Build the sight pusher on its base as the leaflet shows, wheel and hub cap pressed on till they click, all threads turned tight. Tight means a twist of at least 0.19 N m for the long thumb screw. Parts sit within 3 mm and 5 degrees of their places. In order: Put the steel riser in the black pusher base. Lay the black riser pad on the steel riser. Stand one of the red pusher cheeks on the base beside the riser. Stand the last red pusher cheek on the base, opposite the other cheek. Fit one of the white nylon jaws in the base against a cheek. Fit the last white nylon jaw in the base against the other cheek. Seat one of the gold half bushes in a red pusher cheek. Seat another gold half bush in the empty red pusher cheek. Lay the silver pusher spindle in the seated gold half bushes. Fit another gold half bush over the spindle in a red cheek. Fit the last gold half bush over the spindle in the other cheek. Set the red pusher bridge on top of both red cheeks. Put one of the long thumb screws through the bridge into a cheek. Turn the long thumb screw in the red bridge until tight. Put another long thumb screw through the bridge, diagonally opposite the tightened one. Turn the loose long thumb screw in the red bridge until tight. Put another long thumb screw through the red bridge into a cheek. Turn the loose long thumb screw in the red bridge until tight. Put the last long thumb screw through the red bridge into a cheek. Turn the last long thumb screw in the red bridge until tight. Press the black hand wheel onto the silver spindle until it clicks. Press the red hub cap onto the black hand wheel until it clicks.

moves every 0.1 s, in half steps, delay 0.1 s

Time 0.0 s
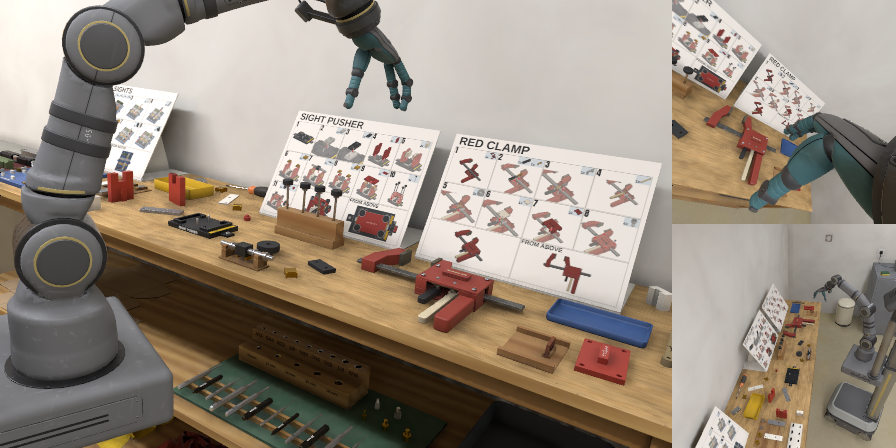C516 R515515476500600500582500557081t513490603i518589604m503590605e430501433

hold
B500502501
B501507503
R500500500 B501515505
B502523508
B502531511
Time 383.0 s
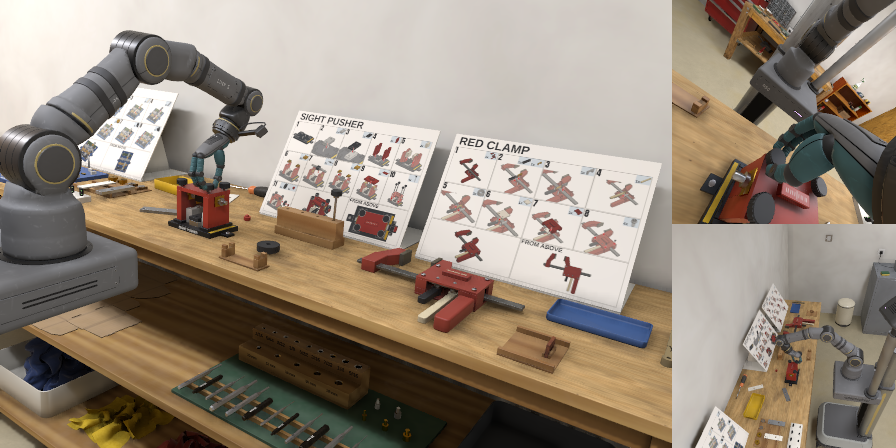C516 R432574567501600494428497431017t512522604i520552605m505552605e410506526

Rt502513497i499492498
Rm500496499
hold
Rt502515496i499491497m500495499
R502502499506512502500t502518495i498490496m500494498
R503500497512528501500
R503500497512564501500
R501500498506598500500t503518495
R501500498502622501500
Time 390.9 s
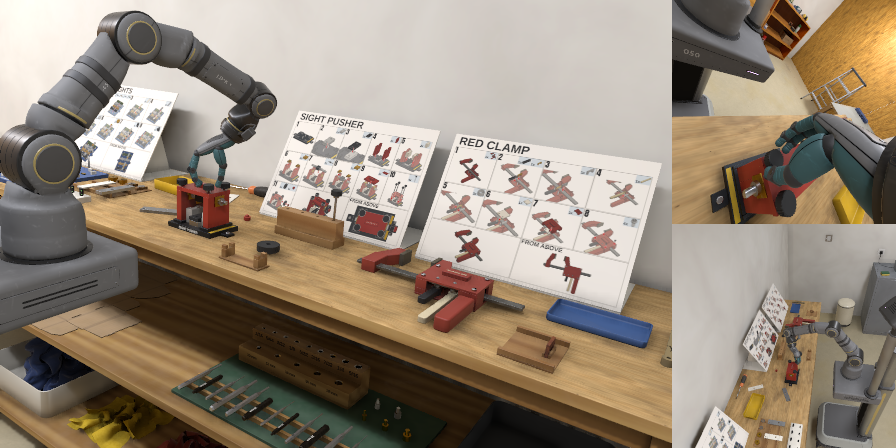C516 R432572567500600500401500490029t512519605i520561606m505560605e408499519

R503504503500418500500
R504506501498452499500
R502504501498478499500
hold
hold
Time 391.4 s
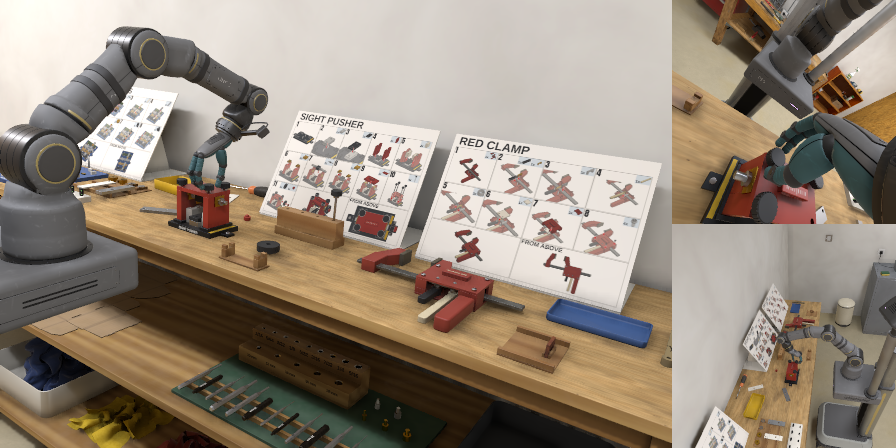C516 R432573567499600500423499437029t512519605i520561606m505560605e408504525

Rt500505500i500496500m500497501
Rt500507500i500494500m500496501
R501500498502502501500t500507500i500494500m500495500
Rt500506500i500494500m500494500
R501500498500506500500t500501500i500499500m500494500
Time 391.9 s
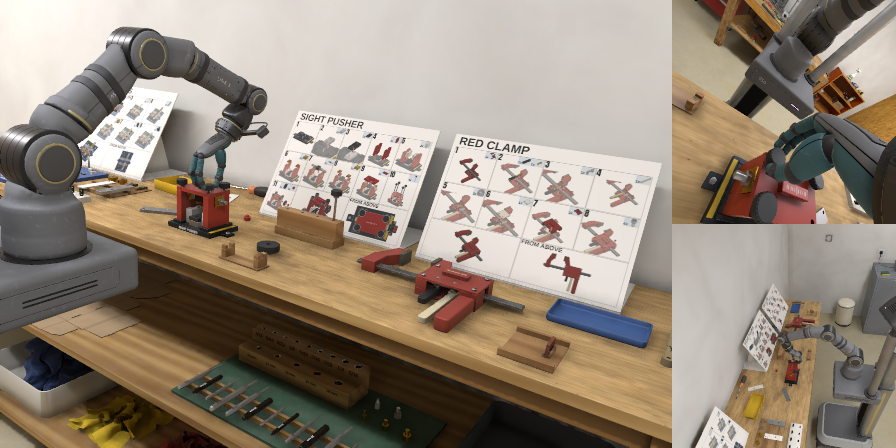C516 R432573567500600500423500437020t512523605i520556606m505557606e408504525

R500500500500514500500t501506498i500497499m500498499
R502500501500550500500t502514496i499494498m500496497
R502500501500588500500t502521493i499491497m499493496
R501500498500616500500t502521492i499490497m499491496
R501498498500626500500e483456451
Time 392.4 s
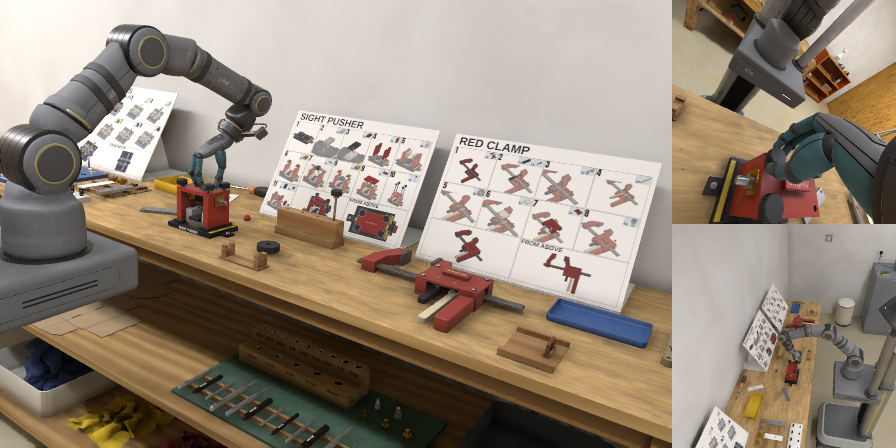C516 R432574567500600500409500459017t512525605i520554606m505555605e409503522

R500498500500626500500t503520493i498490497
R500498500500626500500
R500498500502626501500t504520493
R500498500502628501500
R500498500502628501500
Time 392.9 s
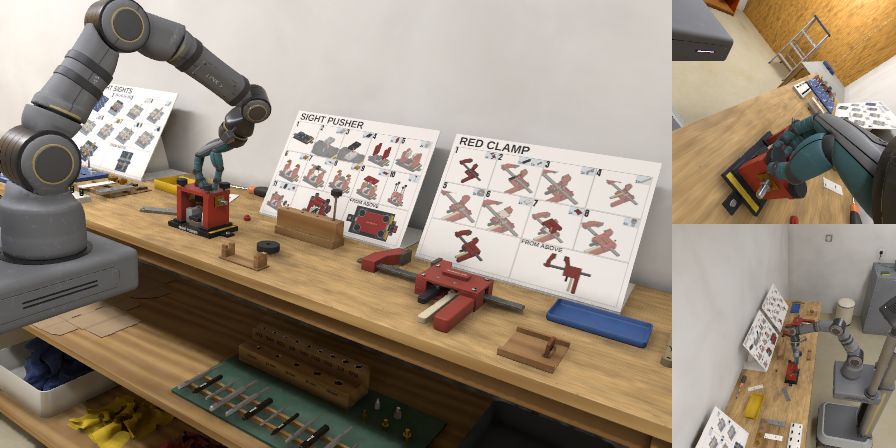C516 R432574567500600500415500552016t512525604i521554605m505554605e403492510

R499498502500626500500
R499498502500626500500
R499498502500622500500
R502498501500600500500
R501498502501576498500
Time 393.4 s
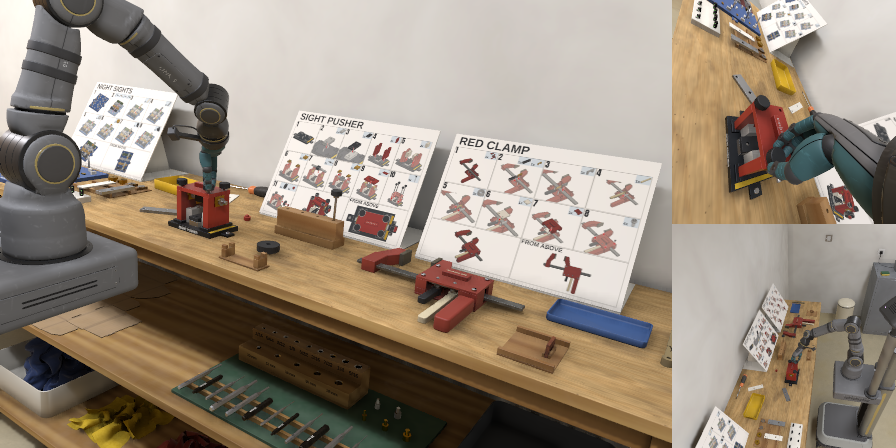C516 R432574567500600500496500600016t512525604i520554605m505554605e389484495

R501498502499560498500
R502498501499554498500
R502498501500552500500
R502498501502550501500
R501498502502550501500
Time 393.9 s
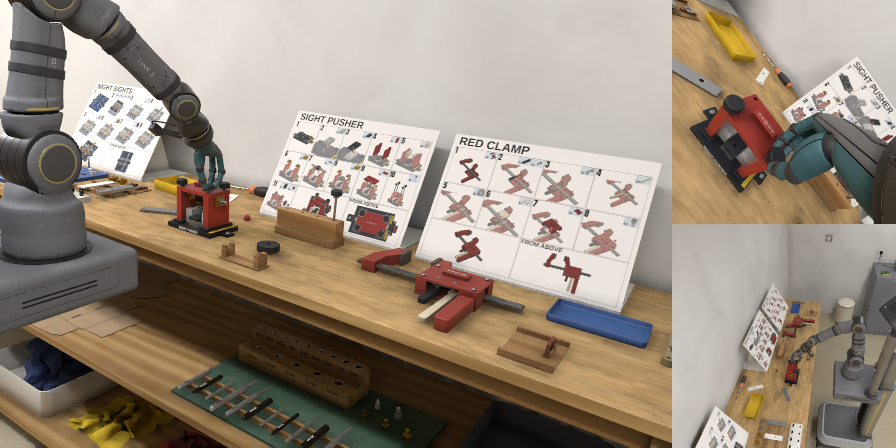C516 R432574567500600499549500587016t512525604i520554606m505554605e383483490

R501498502500548500500i498489496
R501498502500550500500
R504498501500554500500
R504498501500572500500
R504498501500594500500
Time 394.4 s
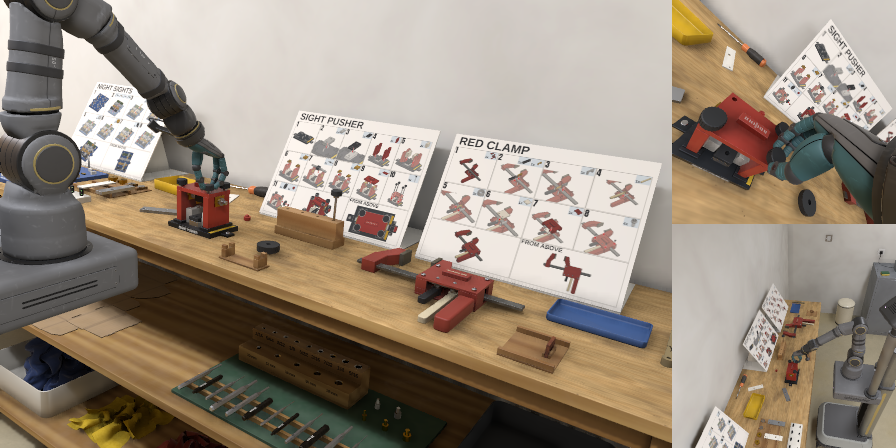C516 R432574567500600500575500566016t512525604i520554605m505554605e383483491

R504498501501614498500
R504498501501624498500
R504498501500628500500
R504498501500628500500
R504498499498628499500
